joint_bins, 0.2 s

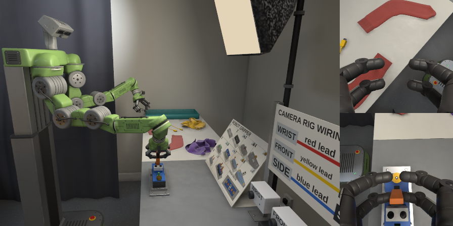R joints 25 32 50 14 88 -140 38, 600 -290 118, 0 57 -82, 100 -1 0, 9, tips 18 -12 131, 18 13 131, -18 14 131, -18 -14 131. L joints 36 -6 91 30 88 -136 68, 536 350 191, 37 -44 -82, -77 -64 0, 34, tips 18 25 131, 18 -25 130, -18 -25 130, -18 25 130. Torso joints 690. Base. Camera 529 -1336 604, 12 96 -25, 99 -12 2

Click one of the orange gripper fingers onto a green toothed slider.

128 128 124 130 126 131 125 18 128 128 128 128 128 128 128 128 127 128 128 128 128 128 128 128 128 128 128 68 128 128 128 128 128 128 128 128 128 128 128 128 128 128 128 128
